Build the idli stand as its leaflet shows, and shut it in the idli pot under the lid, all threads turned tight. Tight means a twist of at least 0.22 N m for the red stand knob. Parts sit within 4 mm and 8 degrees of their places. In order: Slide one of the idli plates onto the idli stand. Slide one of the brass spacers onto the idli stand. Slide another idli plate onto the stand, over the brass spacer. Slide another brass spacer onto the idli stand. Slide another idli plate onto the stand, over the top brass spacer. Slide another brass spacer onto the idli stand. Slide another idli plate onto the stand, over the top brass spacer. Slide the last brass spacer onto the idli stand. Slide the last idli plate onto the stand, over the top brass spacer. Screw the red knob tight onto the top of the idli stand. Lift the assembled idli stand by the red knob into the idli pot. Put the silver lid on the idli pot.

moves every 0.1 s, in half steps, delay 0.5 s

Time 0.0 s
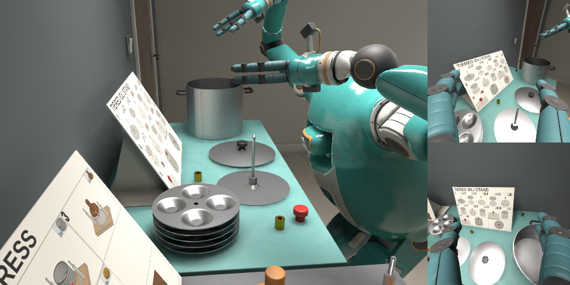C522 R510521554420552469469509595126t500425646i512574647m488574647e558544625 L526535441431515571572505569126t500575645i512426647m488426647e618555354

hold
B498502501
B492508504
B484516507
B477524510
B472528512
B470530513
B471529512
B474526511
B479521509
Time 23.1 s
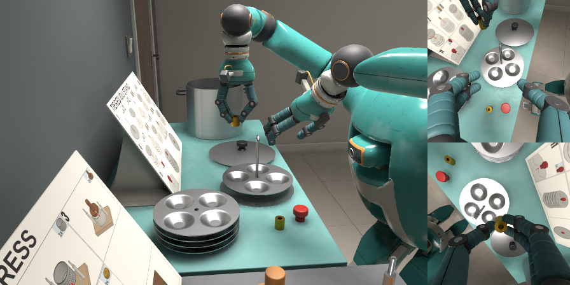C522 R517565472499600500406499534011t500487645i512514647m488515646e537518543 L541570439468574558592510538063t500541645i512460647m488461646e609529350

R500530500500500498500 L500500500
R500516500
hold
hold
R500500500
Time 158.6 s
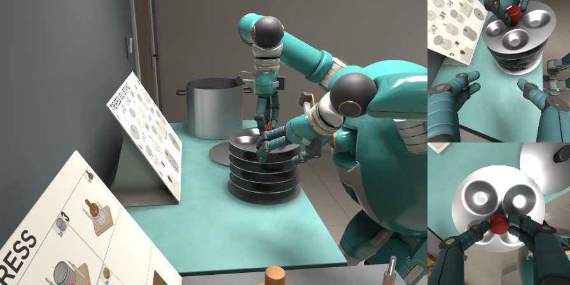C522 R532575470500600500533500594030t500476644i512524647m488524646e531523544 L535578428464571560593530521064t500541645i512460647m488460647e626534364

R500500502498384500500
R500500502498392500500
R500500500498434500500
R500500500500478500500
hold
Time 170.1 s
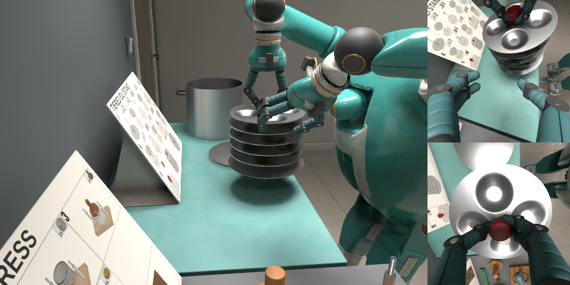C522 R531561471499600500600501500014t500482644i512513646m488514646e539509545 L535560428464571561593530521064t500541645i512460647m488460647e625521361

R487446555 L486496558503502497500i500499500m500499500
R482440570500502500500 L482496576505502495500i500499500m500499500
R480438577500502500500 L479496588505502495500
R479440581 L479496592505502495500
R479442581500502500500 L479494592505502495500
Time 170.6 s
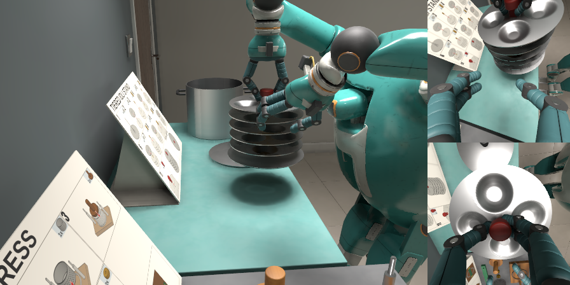C522 R530552474499600499600501500014t500482644i512513646m488514646e541505548 L534560432465571561593529521057t500537645i512463647m488463647e619525360

R478444583502504499500e519486560 L477496591507502496500
R480448584e529476560 L478496593507502496500
R478448583502502500500e534472557 L479496592506502493500e416506550
R478448585e537470552 L479494592506502493500
R478450585500502500500e538472548 L479494592505502495500
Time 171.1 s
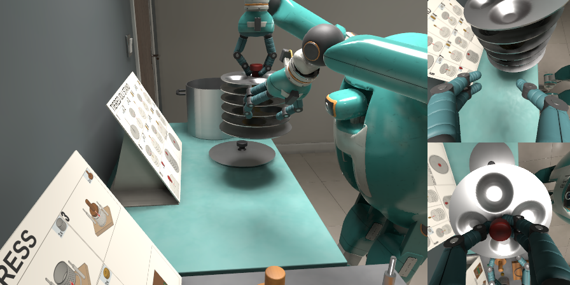C522 R525539494499600499600501498014t500483644i512513646m488514646e543501566 L528560454470570565595523520060t500539645i512462647m488462647e594537365

R478454585e539474544 L479496592505502495500
R478452585500502500500e536482539 L477496589507502496500
R478454585502504500500e533480533 L479496590507502496500
R476460585 L479498590506502493500
R476458587500502500500e533480524 L477494591505502495500e472498541
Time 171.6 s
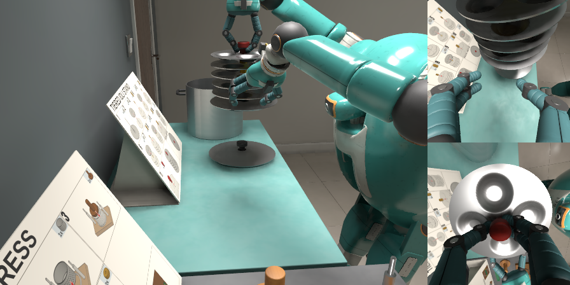C522 R519529515499600499600501496014t500483644i512513646m488514646e550496579 L522559477475568569597516519060t500539645i512462647m488462647e575539376

R475466589500502498500e533478518 L477502591505502495500e451508577
R477462587502502500500e524486512 L477494591503502495500
R475470589502502500500e516494510 L479496588504502493500
R477470589500502502500e517488508 L480488584505502497500
R477480589500504500500 L484498570505500497500
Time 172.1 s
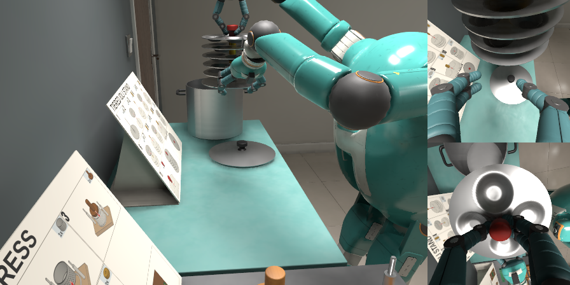C522 R512518542499600499600501493014t500483644i512513646m488515646e560490591 L515558505481565573598509517060t500539645i512462647m488462647e556539399

R476490587 L487498555505500497500
R478506577e498508508 L489498537
R483516566502502500500e504504509 L495496521502500499500
R489526547e505510515 L500498508
R493530529e504512517
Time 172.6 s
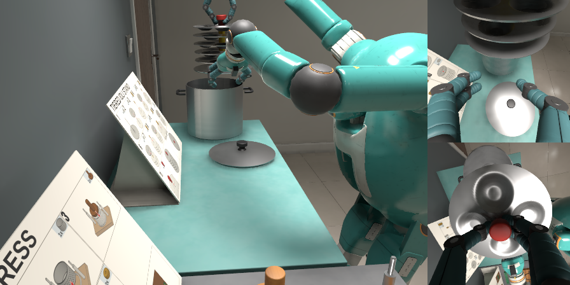C522 R505513565500600499600500491014t500483644i512513646m488514646e565489595 L509557528486564576599503515060t500539645i512462647m488462647e548540418

R499524514 L502498499
R501514502 L502500499
hold
R503492497
hold
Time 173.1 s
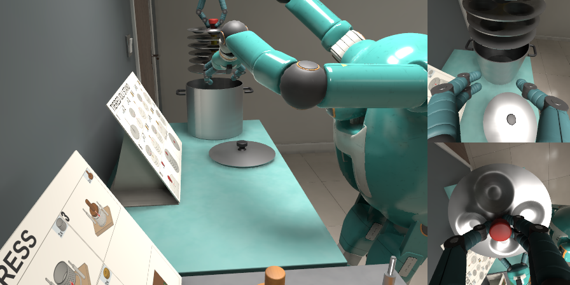C522 R499520587500600499599500489014t500483644i512513646m488515646e565493600 L506557538488562577599500515060t500539645i512462647m488462647e545540427

hold
hold
hold
L503498497
R505488497
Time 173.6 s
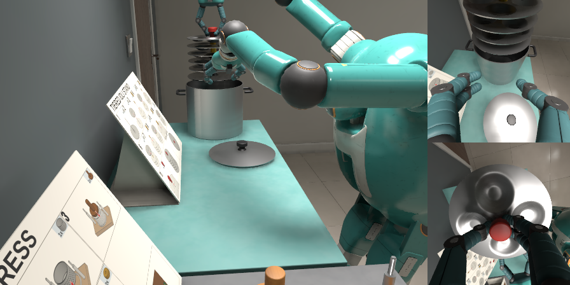C522 R498525588500600500599500489014t500483644i512513646m488515646e566494602 L506557538488562578599500515060t500539645i512462647m488462647e545540427

hold
L502498499
hold
hold
hold
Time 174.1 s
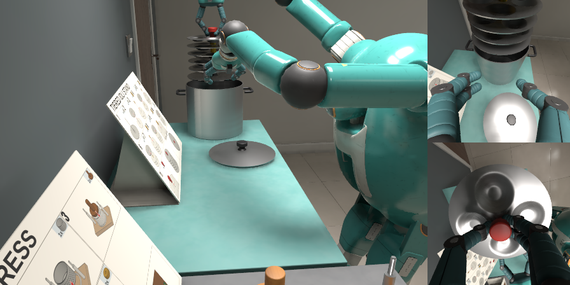C522 R498525588500600500599500489014t500483644i512513646m488515646e566494602 L506557537488562578599500515060t500539645i512462647m488462647e545540427

hold
hold
hold
R502498500
R503508505
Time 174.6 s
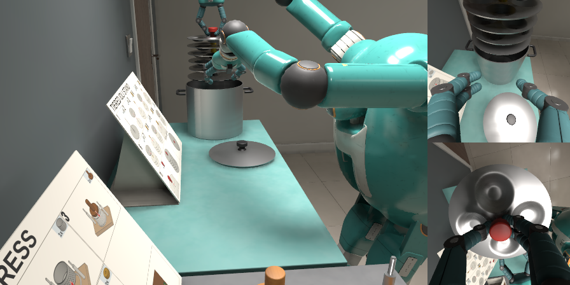C522 R499525588500600500599500489014t500483644i512513646m488515646e566494602 L506557537488562578599500515060t500539645i512462647m488462647e545540427

R505514505
R505514503
R504516501
R502518499
R503528497
R502540499
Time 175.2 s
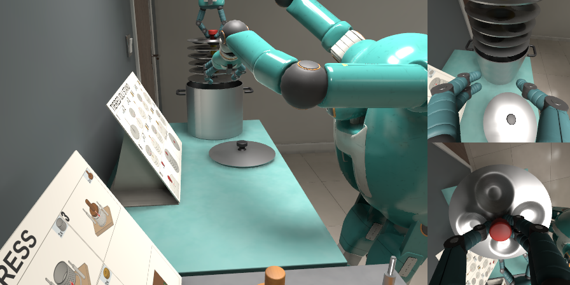C522 R499528588500600500599500489014t500483644i512513646m488515646e566495603 L506557537488562578599500515060t500539645i512462647m488462647e545540427

R504556501498502501500
R506570499
R506576499500500502500e511522523
R506576499e506520518
R504564499e507516514
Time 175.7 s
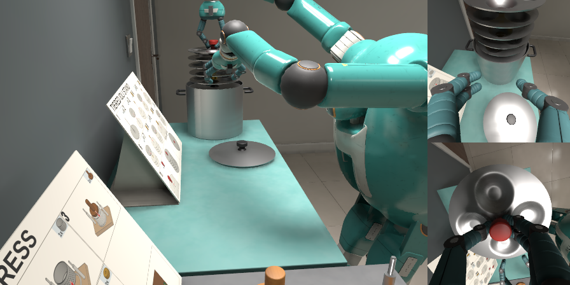C522 R499539589500600500599500489014t500483644i512513646m488515646e568499608 L506557537488562578599500515060t500539645i512462647m488462647e545540427

R502552499e500514508
R502530499e503506505
R502518499e500504502
Re500504502
hold
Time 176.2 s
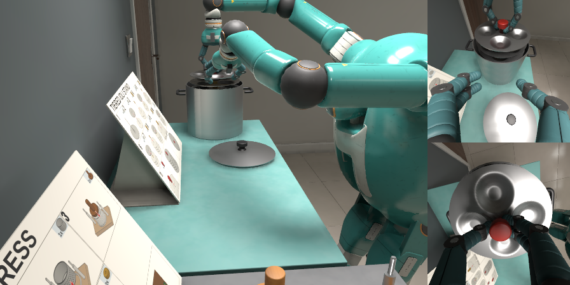C522 R499562589499600499599501489014t500483644i512513646m488515646e570506615 L506557537488562578599500515060t500539645i512462647m488462647e545540427

R502486499
hold
hold
hold
hold
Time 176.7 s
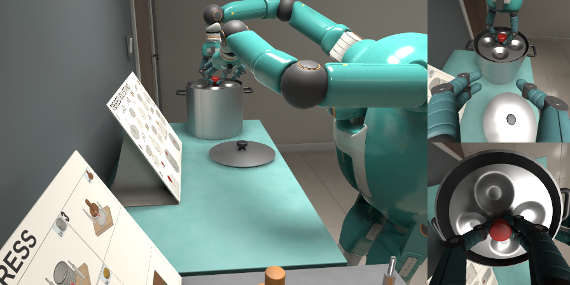C522 R499569589499600499599501489014t500483644i512513646m488515646e569508615 L506557537488562578599500515060t500539645i512462647m488462647e545540427

hold
R499502498
R496518499
R498528500498500500500e494506499
R499526498e496504499
R501518496e496502499
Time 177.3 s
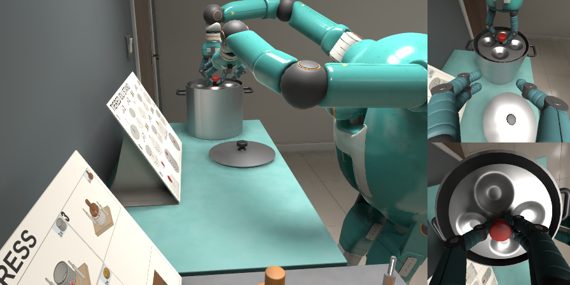C522 R499569589499600499599501489014t500483644i512513646m488515646e569508615 L506557537488562578599500515060t500539645i512462647m488462647e545540427

R503506497e498502500
R502496499
hold
hold
hold
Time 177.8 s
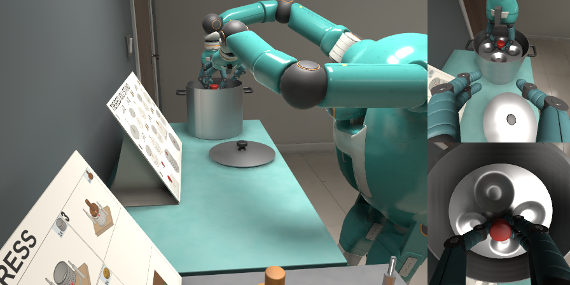C522 R498578589499600499599501489014t500483644i512513646m488515646e568510615 L506557537488562577599500515060t500539645i512462647m488462647e545540427

R502506499t500519491i500485494m500485494 L508498485t500496501i500504500m500504500
R502504499t500507497i500495498m500495498 L514498466498500500500t500494500
Rt500499500i500501500m500501500 L520500443496500499500t500497500m500503500
Rt500498500i500502500m500502500 L526500424496502499500t500493499i500506499m500506499
Rt500497500i500503500m500503500 L532498409496502499500t500501500i500501500m500501500
Rt500496500i500504500m500504500 L533498401494502499500t500501500
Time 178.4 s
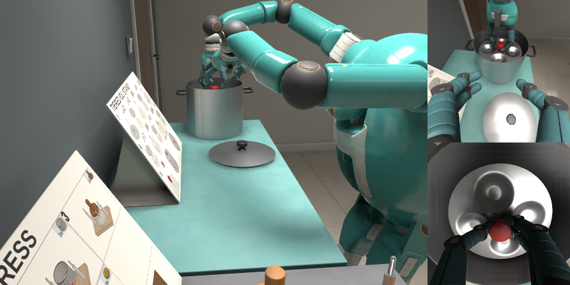C522 R498578589499600499599501489013t500483644i512513646m488514646e568510615 L506557537488562578599500515060t500539645i512462647m488462647e545540427

Rt500486501i500517501m500515501 L534498399495502497500
R502500500t500479501i500524501m500522501 L536500400495502497500
R502484500t500484501i500524501m500522501 L536500398494502499500
R501464502t500496501i500517500m500517500 L536500398494502499500e558494421
R500440500i500502500m500502500 L536500400495502497500e563492424
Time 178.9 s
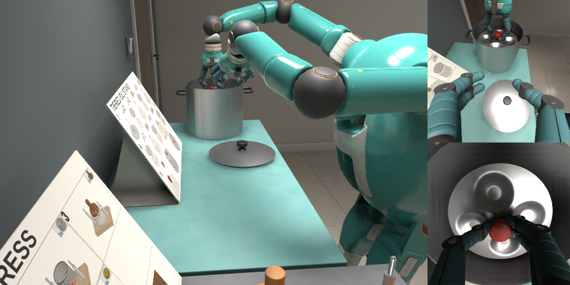C522 R498578589498600498599502489018t500481644i512514645m488516645e568510615 L513557520489564576599500515048t500532645i512468646m488468646e549541411

R503426495500496502500t500503500i500495500m500495500 L533500401495502497500
R508428475497476505500i500493501 L529500410494502499500
R514438456494454509500m500496500 L526500426496500499500
R520452441491438512500i500498500e516484502 L519500447497500497500
R525464430491430514500 L512500466
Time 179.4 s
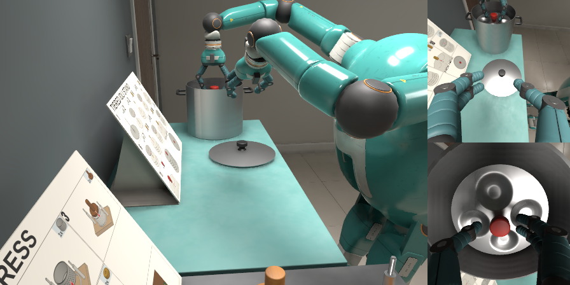C522 R498575589498600498599501489061t500462645i512540646m488540646e568509615 L523557492491568573599499514051t500535645i512467647m488467647e563542387

R526478424492428517500m500499500 L504498484
R528494422492428519500
R530506423493428521500
R530516425495428523500
R530528427496430526500 L502500500
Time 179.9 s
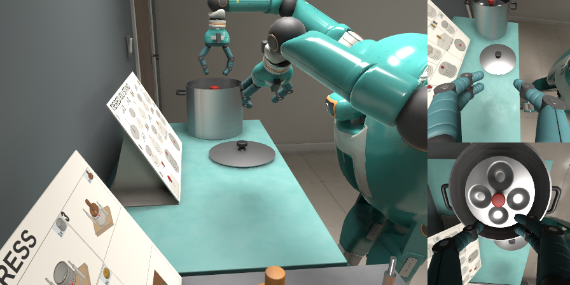C522 R501557579493599493598508520053t500465645i512534647m488535646e572505615 L531558469492571570599498513051t500535645i512467647m488467647e579541373

R529538431496430528500e505506505
R530546435497430528500
R529550437501432531500
R526558442500434533500
R524560448502434535500
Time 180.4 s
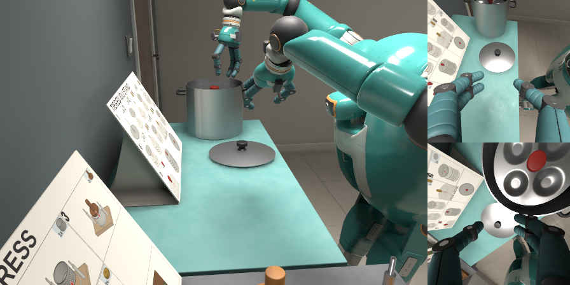C522 R510557555482596478553528580052t500465645i512534646m488534646e575507618 L531557467493571570599498513051t500535645i512467647m488467647e580541372

R523564454503436538500
R522568460505436540500
R520570468507438541500e484518500
R516568475507442541500e486520497
R512560482506454534500
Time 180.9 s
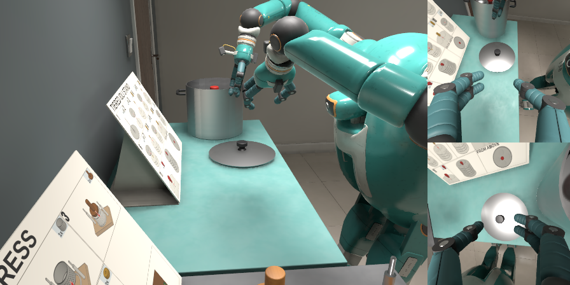C522 R517571538473590465484532593052t500465645i512534646m488534646e573510619 L531558467493571570599498513051t500535645i512467647m488467647e581540372

R509552490505468524500
R503542495501482513500
R500534500
R498518500
hold
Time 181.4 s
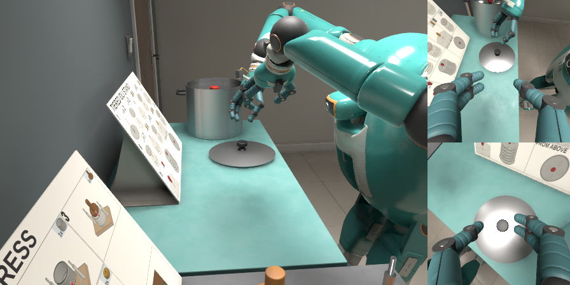C522 R522590528465581453427508568052t500465645i512534646m488534646e569516619 L531558467493571570599498513051t500535645i512467647m488467647e580541372

hold
R500500502
hold
hold
R500502502 L498500500
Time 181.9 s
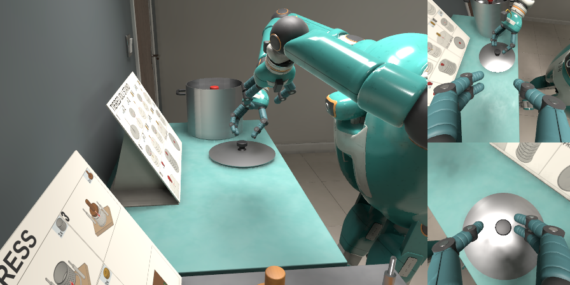C522 R522599527464578450419500559052t500465645i512534646m488534646e566520619 L531557467493571570599498513051t500535645i512467647m488467647e580540372

R497502503 L498502501
hold
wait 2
R497516503t500505500i500495500m500495500
R496532507
R497536505t500505500i500495500m500495500
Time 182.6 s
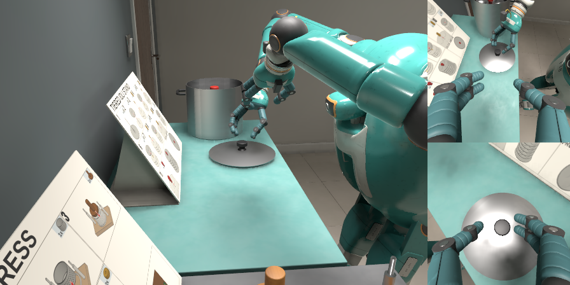C522 R522599527463578450420500559052t500465645i512534646m488534646e566520619 L531558468493571570599498513051t500535645i512467647m488467647e580541372

R498534500t500505500i500495500m500495500
R500524498t500505500i500495500m500495500
R500512500t500505500i500495500m500495500
Rt500505500i500495500m500495500
Rt500505500i500495500m500495500
R500500500t500501500i500495500m500495500
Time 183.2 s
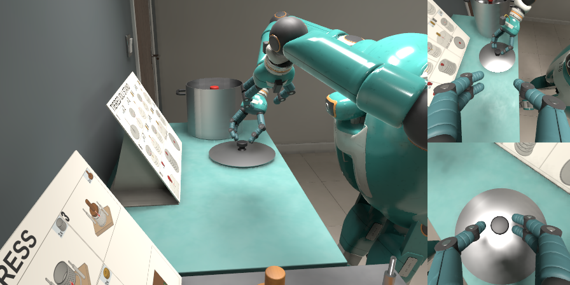C522 R521605528464579450420500559042t500470645i512529647m488529647e564525619 L531558468493571570599498513051t500535645i512467647m488467647e580541372

Rt500505499i500496499m500497499
Rt500516494i500488496m500489496
Rt500527488i500481493m500481493
Rt500529486i500478491m500478492
Rt500529486i500477491
Rt500528487m500478492
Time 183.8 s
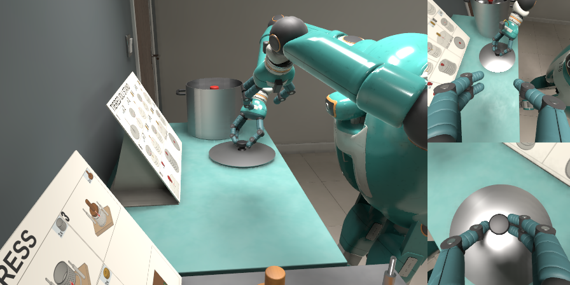C522 R521608528464579450419500559028t500477645i512522647m488522646e564526619 L531558468493571570599498513051t500535645i512467647m488467647e580541372

R500496500
R500480500
R498458500501502502500e511470496
R493432494501510502500
R486410489500518500500
R480400487500526498500
R478396489502532500500
R479394495502534500500e506454483
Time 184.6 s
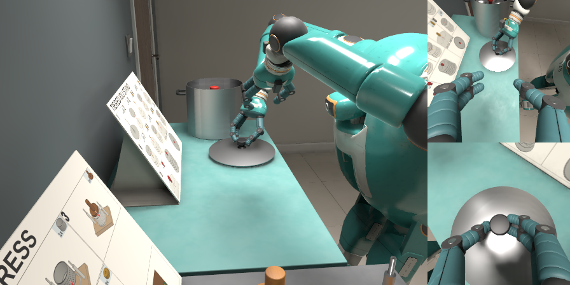C522 R521604528463579451420500560025t500479645i512522646m488520646e565523619 L531558468493571570599498513051t500535645i512467647m488467647e580541372

R479394503500534500500e510454484
R481398518500536502500e518460492 Le500498500
R485406536501536502500
R490422561502536500500
R491438580500536500500
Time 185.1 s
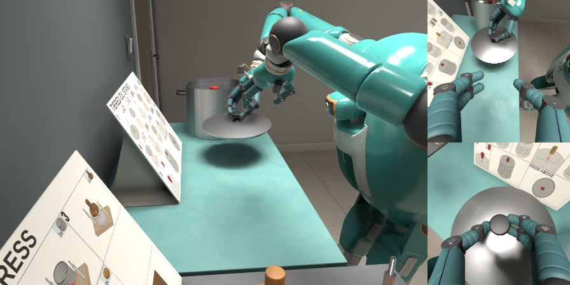C522 R516577526452579462438500578025t500479645i512522646m488520646e568511616 L531558468493571570599498513051t500535645i512467647m488467647e580541372

R498464596500536500500
R501482603501534502500
R500496605501532502500
R500506605500532500500
R501512599500532500500
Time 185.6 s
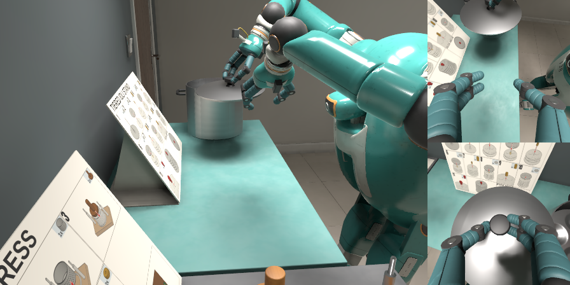C522 R512554537442579478465500594025t500479645i512522646m488520646e574505617 L531558468493571570599498513051t500535645i512467647m488467647e580540372

R500512588502530500500
R501510564502522500500
R501506539502514500500
R500502518
R499500504500502500500
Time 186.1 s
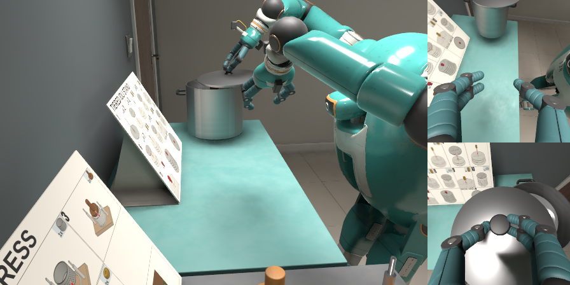C522 R512553566438579497496501600025t500479645i512522646m488520646e589512627 L531558468493571570599498513051t500535645i512467647m488467647e580540372

hold
hold
hold
hold
R502496499
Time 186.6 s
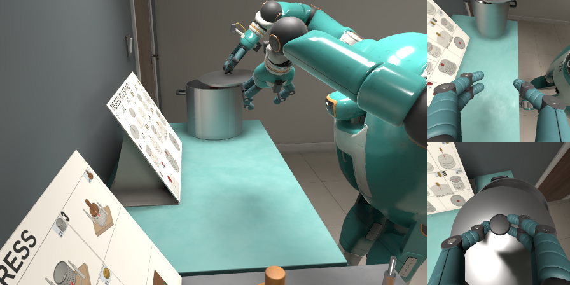C522 R512555579438579507511500599025t500479645i512522646m488520646e596517631 L531558468493571570599498513051t500535645i512467647m488467647e580540372

hold
R500498498
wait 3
R490500508498500501500
R477504517495500503500
R463508528495500503500i500476491m500480492
R453510532495500503500
R459514527
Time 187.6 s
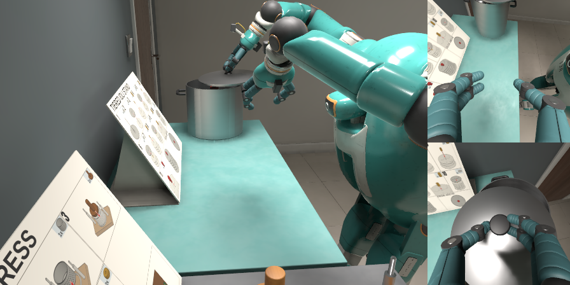C522 R512555578438579507511500599025t500479645i512522646m488520646e596517631 L531558468493571570599498513051t500535645i512467647m488467647e580540372

R471516520498500501500
R486516509
R497514503
R500508502
R498506501501500502500
